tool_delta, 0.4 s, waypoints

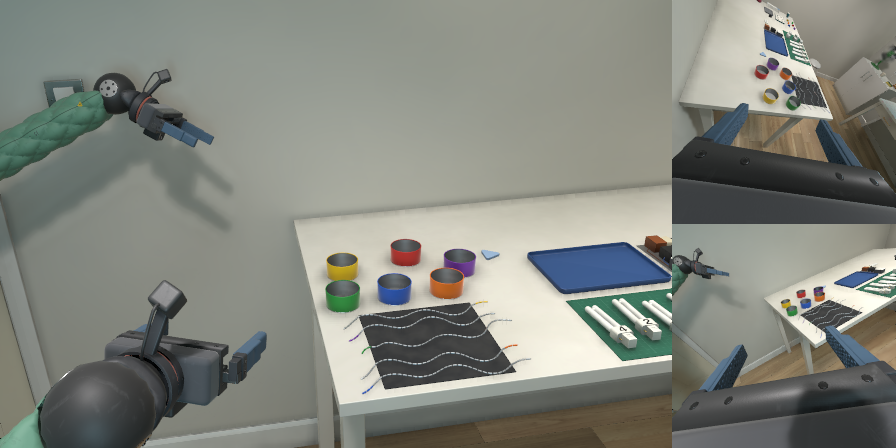R -158 408 603, 23 27 94, 97 3 -24, 110. L -304 386 1311, 86 45 -22, -12 -25 -96, 95. Camera 1467, -1 41 91, 100 3 0

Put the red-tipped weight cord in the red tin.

R500500500500500500500 L501509586520494498486
